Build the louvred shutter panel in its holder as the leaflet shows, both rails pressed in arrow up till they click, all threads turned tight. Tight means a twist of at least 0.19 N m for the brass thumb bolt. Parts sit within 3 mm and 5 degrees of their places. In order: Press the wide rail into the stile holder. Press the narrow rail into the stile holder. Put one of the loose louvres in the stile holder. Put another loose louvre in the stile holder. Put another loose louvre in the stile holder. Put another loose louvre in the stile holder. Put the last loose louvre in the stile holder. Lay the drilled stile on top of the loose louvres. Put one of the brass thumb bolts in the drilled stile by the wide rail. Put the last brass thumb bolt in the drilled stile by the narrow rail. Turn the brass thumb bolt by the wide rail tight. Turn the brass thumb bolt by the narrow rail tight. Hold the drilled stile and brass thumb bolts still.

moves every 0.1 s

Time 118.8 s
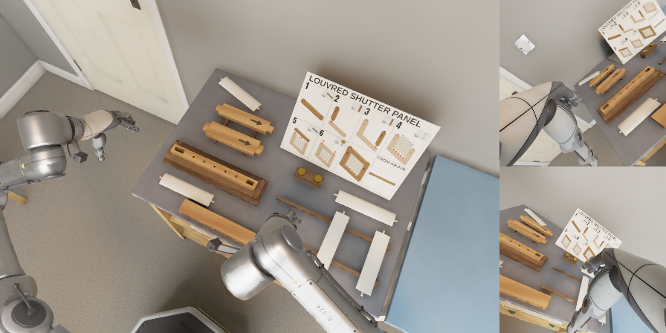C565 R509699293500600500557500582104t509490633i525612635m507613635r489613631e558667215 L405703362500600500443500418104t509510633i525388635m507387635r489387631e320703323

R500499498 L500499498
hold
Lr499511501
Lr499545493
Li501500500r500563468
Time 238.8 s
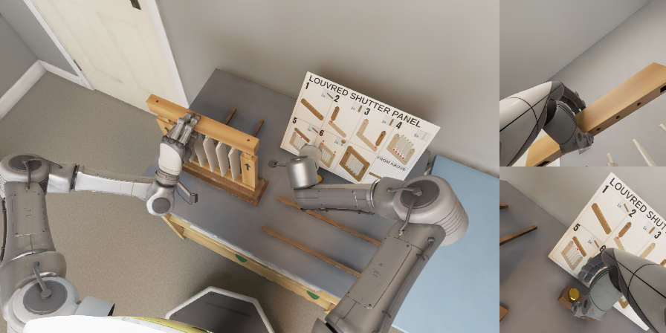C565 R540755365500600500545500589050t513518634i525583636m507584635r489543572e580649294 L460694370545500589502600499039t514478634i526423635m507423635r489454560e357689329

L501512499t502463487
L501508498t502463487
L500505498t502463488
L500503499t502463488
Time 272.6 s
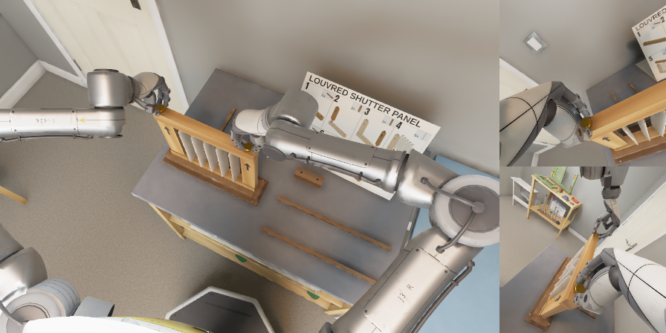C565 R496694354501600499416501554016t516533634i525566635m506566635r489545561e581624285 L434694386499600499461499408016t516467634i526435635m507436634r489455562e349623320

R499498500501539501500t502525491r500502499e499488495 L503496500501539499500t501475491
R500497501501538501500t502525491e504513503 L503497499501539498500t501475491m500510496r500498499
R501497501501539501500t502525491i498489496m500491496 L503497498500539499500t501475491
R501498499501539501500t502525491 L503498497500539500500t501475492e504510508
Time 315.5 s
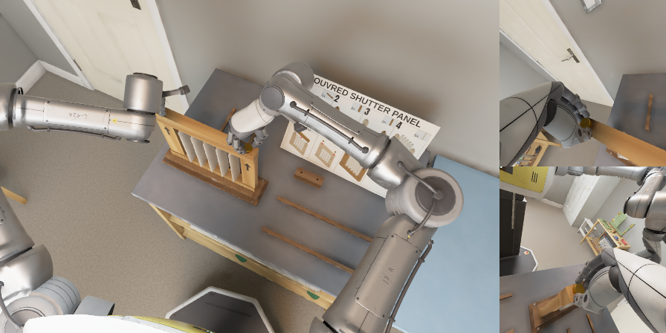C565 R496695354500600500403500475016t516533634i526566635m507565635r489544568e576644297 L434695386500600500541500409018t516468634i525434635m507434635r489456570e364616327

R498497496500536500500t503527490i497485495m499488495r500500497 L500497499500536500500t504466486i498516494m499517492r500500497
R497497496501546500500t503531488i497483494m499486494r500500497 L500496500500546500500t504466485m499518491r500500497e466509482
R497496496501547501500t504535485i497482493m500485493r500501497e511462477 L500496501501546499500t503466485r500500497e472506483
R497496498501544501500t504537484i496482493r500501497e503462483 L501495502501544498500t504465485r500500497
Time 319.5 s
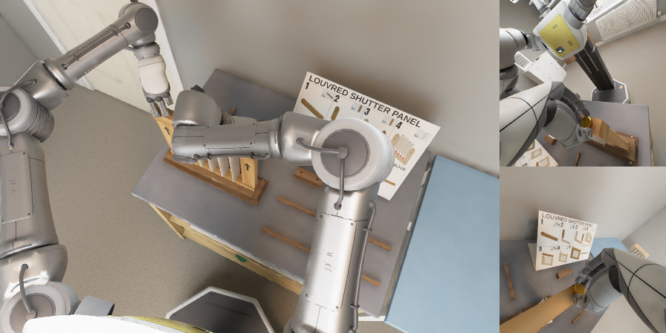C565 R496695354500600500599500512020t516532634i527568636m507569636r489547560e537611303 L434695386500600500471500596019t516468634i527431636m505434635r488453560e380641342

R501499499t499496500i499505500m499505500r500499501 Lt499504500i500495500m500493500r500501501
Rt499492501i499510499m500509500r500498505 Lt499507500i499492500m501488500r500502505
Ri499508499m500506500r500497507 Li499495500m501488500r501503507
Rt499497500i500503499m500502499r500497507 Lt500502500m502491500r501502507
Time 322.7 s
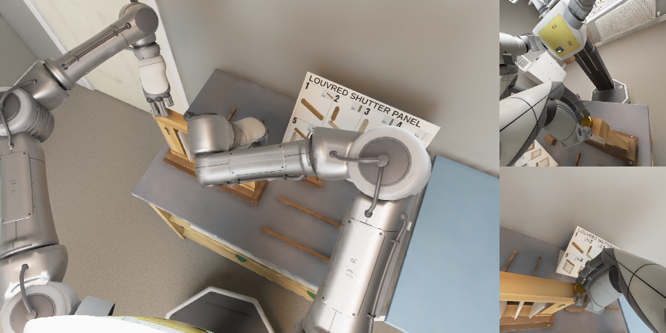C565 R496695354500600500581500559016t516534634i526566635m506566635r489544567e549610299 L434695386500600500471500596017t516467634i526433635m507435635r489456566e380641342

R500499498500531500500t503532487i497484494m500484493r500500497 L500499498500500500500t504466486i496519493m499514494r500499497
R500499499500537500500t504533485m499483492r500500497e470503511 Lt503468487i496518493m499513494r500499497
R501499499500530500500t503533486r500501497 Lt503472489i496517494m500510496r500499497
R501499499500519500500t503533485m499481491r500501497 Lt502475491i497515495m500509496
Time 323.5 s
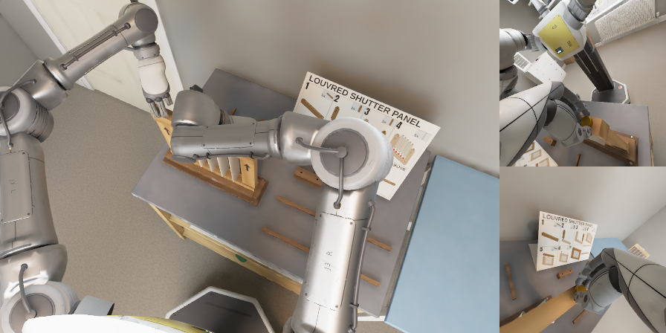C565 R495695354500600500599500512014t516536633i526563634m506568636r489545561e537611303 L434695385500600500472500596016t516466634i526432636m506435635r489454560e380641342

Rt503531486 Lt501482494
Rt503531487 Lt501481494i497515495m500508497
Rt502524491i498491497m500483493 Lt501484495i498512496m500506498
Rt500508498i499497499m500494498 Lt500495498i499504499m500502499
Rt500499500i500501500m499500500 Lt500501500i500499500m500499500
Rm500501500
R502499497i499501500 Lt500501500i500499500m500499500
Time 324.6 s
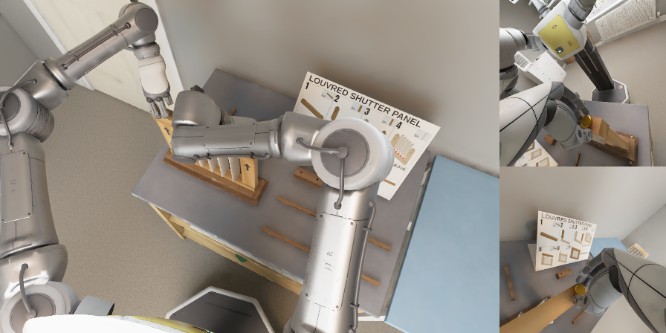C565 R496695354500600500599500511027t515529633i526570635m506574636r489546562e537611303 L434695386500600500471500596029t515471634i526425636m506428635r489455562e380641342

R501499499t499494500i499508500r500499506 Li499497499m501495500r500503507
Rt500498501i500503501r500499506 L500498498i500501500r500502507
Ri500500501r500499505
Rr500498504 Lr500500503
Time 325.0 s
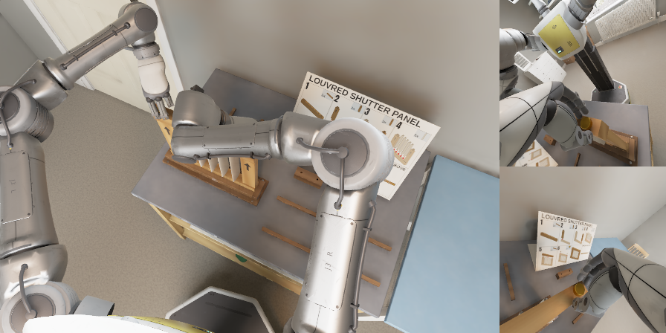C565 R496694354500600500599500511034t514526634i526576636m506576635r489544569e537611303 L434695386500600500471500596033t515473634i526425635m507425635r489457569e380641342

Rt500498500i500502500m500502500 L501498498t499503500i500498500m500498500
R501495498t499495500i500505500m500505500 L501495498t499506500i500494500m500494500
R501490498t499492500i500509500m500508500r500500501 L501491498t498509500i500491500m500491500
R501483497500499500500t498490500i500510500m500510500e496487493 L499483497500498500500t498511500i500489500m500489500r500500501
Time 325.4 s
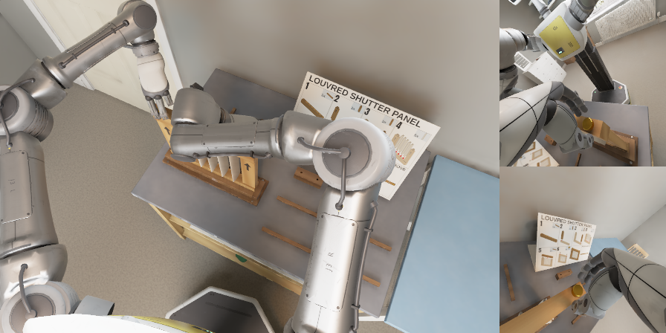C565 R496692354500600500599500512046t514520634i526582636m507582635r489543571e537610303 L434692386500600500471500596047t513481634i526418635m507417635r489457571e380640342

R501477494500497500500t499492500i500508500m500508500e494477488 L497476496500494500500
R501470487500494500500e502475484 L491470492500486500500
R502467479500491500500e511477481 L484467488501478500500
R503470468500489500500 L475470482500473500500
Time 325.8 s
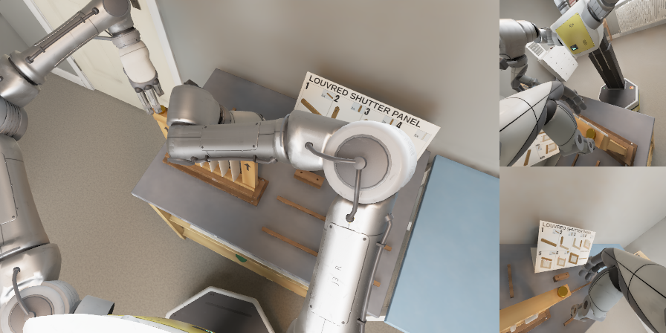C565 R496679347500600501598500522059t513514634i526588636m507588635r489543571e538599295 L429680382500600501448499586059t512487634i526412635m507411635r489457572e371634337

R503475461500488500500 L470474478500471499500
R502483462499489500500 L470482477500474499500e453488469
R500490468499492500500 L475490480499479500500e464491472
R501496482499496500500 L486496488499488500500
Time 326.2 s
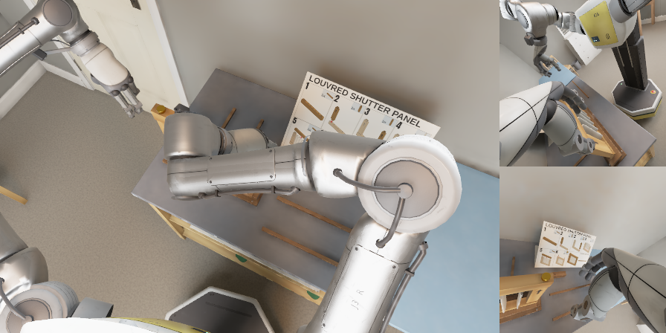C565 R496673334500600501594500535059t512514634i526588636m507588635r489543571e546591286 L418673374500600501423499564059t512487634i526412635m507411635r489457572e351628324

R502500494
hold
hold
hold
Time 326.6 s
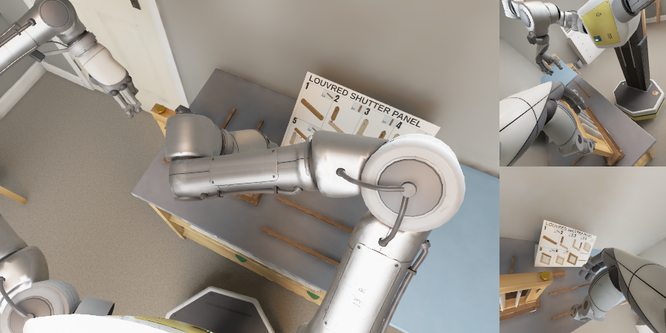C565 R497673333500600500593500536059t512514634i526588636m507588635r489543571e546590285 L417674374500600500421500562059t512487634i526412635m507411635r489457572e349628322

hold
R500498497 L500498497
L500498497
R501499498 L500498498
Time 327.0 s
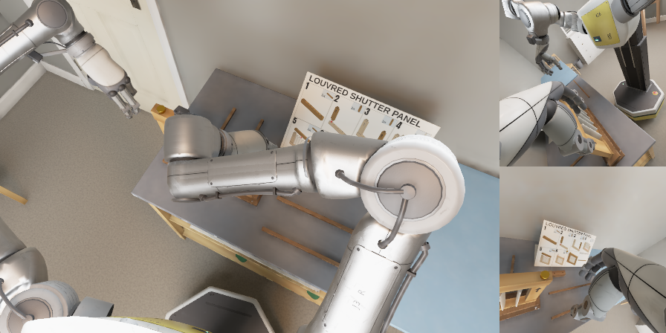C565 R496673332500600500593500536059t512514634i526588636m507588635r489543571e546590285 L416673373500600500421500562059t512487634i526412635m507411635r489457572e349628322

hold
hold
hold
hold
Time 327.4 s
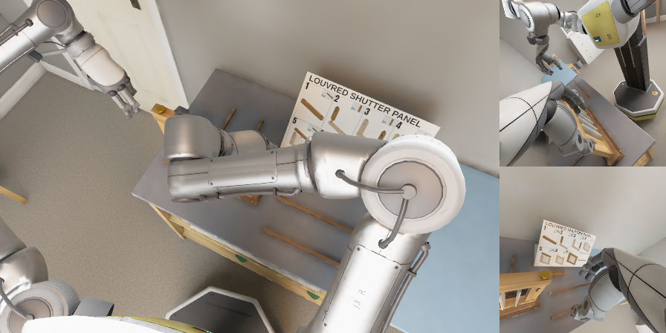C565 R496673332500600500593500536059t512514634i526588636m507588635r489543571e546590285 L416673373500600500421500562059t512487634i526412635m507411635r489457572e349628322

hold
hold
hold
hold
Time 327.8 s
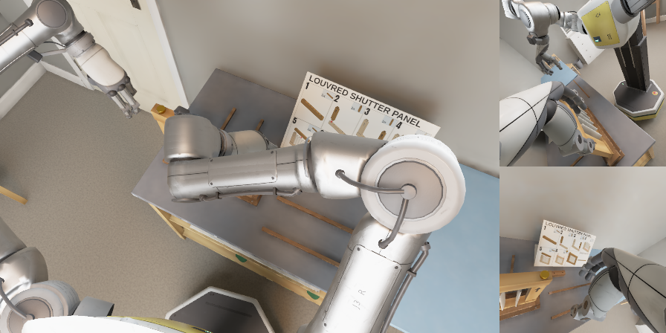C565 R496673332500600500593500536059t512514634i526588636m507588635r489543571e546590285 L416673373500600500421500562059t512487634i526412635m507411635r489457572e349628322

done
